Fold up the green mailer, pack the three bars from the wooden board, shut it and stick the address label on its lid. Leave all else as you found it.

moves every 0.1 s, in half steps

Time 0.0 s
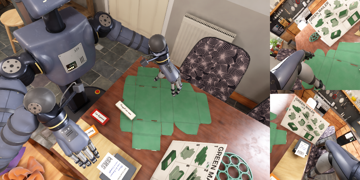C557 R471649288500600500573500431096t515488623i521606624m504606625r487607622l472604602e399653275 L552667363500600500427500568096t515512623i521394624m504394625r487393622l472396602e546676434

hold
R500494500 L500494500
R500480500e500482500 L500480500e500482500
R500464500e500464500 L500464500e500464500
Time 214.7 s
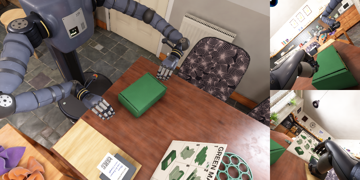C557 R485685331565557450545418464045t515517624i521576625m504577625r487577621l472579609e400633316 L551686391470587460552550570000t514456623i522449626m504450625r487450622l473447609e539659491

R450520396491496489500t500502500i500499500m500498500r500499500l500499500e353532512 L500500500t502486494
R452524397493494490500t500506499i500497500r500499500e377524521 Lt503485494i498511496
R455528396494496492500t500499500i500501500m500501500r500499500l500498500e411512520 Lt503485493i499512495m501504498
R462530393495498495500i500499500m500499500r500499500e450506515 Lt503484493i499513495
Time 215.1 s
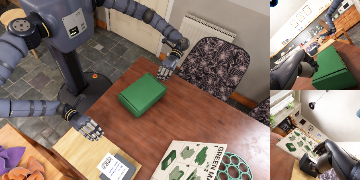C557 R475691308569550449541414470040t515521624i521575625m504576625r487576621l472577609e373638320 L551686391470586460551550569000t514455623i521449626m504450625r487450622l473447609e539659491

R474530395495498495500 Lt503483492i499513494m501505498
R507526402497498495500 Lt504482492i499514494
R534520416 Lt504481491
R533512451501500498500 Lt504480491i500515494m500506497
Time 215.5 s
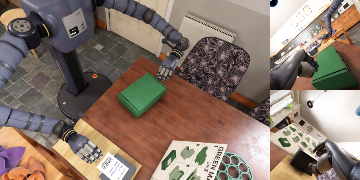C557 R477696288572547449539412472040t515519624i521574625m504574625r487575621l472577609e374640320 L551686391470586460551550569000t514455623i521448626m505450625r487450622l473447609e539659491

Lt504479490i499515493
R502498501 Lt504479490i498516493
Lt504478489m500507496
R502500499m500501500r500498500l500499500 Lt505477488i501518492
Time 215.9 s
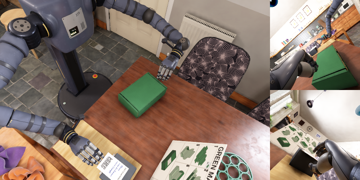C557 R478696288572547449538412472040t515519624i521574625m504574625r487575621l472577609e376641319 L551686391470586460552550569000t513454622i518448626m504450625r487450622l473447609e539659491

R512500493t500504500i500498500m500499500 Lt506476488
R523500486t500503500i500497500m500497500r500497500l500497500 Lt506475487i501519491
R528500483t500503500i500499500m500499500 Lt507474486i502520491m502508496
R526500482t500508499i500496500m500498500e526500495 Li500520491
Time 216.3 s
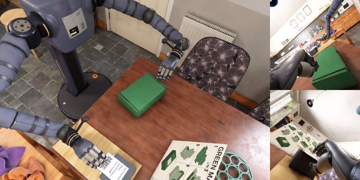C557 R482696285572547449538412472035t515522624i521572625m504573625r487572621l472574609e379641319 L551686391470586460552550569000t513453622i521449626m504450625r487450622l473447609e539659491

R515500490t500502500i500499500m500500501 Lt506475486
Rt500506499i500496500m500498500
Rt500496500i500501500m500499500
Rt500501500i500497500m500496500r500496500l500495500 Li497519491
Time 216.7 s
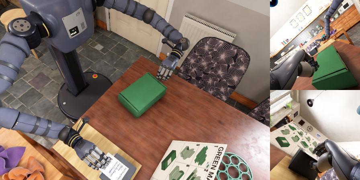C557 R484696284572547449538412472030t515526624i521569625m504571625r487572621l472574609e382641318 L551686391470586460552550569000t514453622i522449626m505450625r487450622l473447609e539659491

R500500500t500502501i500496500m500495500r500495500l500494500
Rt500503501m500495500r500495500
Rt500503500i500497500m500495500r500496500l500497500
Rt500503499i500498500m500499500r500497500l500498500
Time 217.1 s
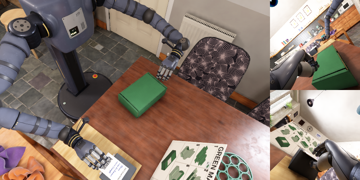C557 R484696284572547449538412472021t516529624i521565625m504565625r487566621l472568609e382641318 L551686391470586460551550569000t514452622i522449626m505450625r487450622l473447609e539659491

Rt499501500m500498500
Rt500504499i500498499r500495500l500495500
R501500498t500501500i500497500m500497500r500497500l500497500
Rt500503500i500496500m500495500r500495500l500495500
Rt500502501m500495500r500495500l500495500
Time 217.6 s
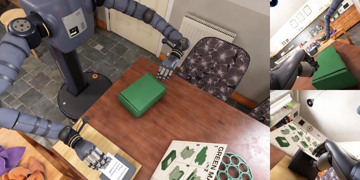C557 R484696283572547449538412472015t515532624i521561625m504562625r487561621l472563609e382641318 L551686391470586460551550569000t514452622i522449626m505450625r487450622l473447609e539659491

Rt500503500i500496500m500495500
Rt500504500i500496500m500496500
Rt500503499i500499500m500499500
Rt500508498i500497499m500498499
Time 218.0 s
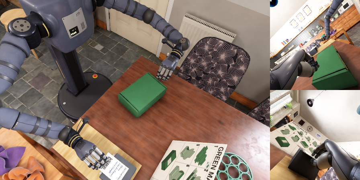C557 R484696283572547449538412472007t516536624i521557625m504557625r487557621l472559609e382641318 L551686391470586460551550569000t514452622i522449626m505450625r487450622l473447609e539659491

Rt499500500i501500500m500499500
Rt500504499i500497499m500498499
Rt501507498i500495499m500497499r500495500l500495500
Rt501511496i499494498m500496498r500500501l500500501
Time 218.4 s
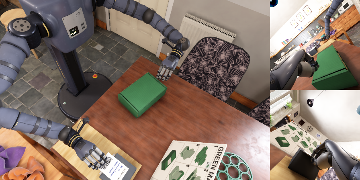C557 R484696283572547449538412472001t515539623i521555625m504556625r487556622l472558609e382641318 L551686391470586460551550569000t514452622i522449626m505450625r487450622l473447609e539659491

Rr500496500l500496500
R502500501i499494498m501496499r500497499l500497500
hold
hold
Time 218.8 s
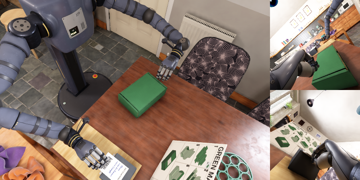C557 R484696283572547449538412472000t515541623i521554625m504555625r487554622l472554609e382641318 L551686391470586460552550569000t514452622i522449626m505450625r487450622l473447609e539659491

R491482508m500496498l500499500
R482464513
R476456518
R474452518498500499500t501507498i500495498m500497499
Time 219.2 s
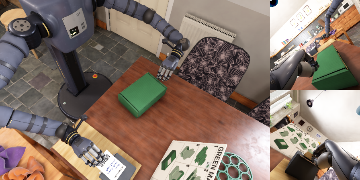C557 R481690286572547449538412472000t515542622i520554624m504554624r487552621l472553609e376638319 L551686391470586460551550569000t514452622i522449626m505450625r487450622l473447609e539659491

R476456518
R476460518
R474462520i500494498l500499500
R469464520
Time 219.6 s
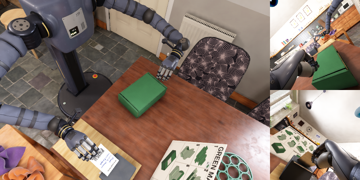C557 R475681290571547448538412473000t515542622i521554624m504554625r487552621l472553609e366635322 L551686391470586460551550569000t514452622i522449626m505450625r487450622l473447609e539659491

R469466522
R471468521
R482480512
hold
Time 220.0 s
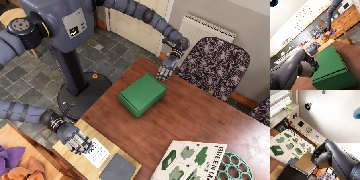C557 R469675294571547448538412473000t515542623i521553625m504554625r487552621l472552609e358632325 L551686391470586460552550569000t514452622i522449626m505450625r487450622l473447609e539659491

R502500501
hold
R503500505
R521496535500504500500
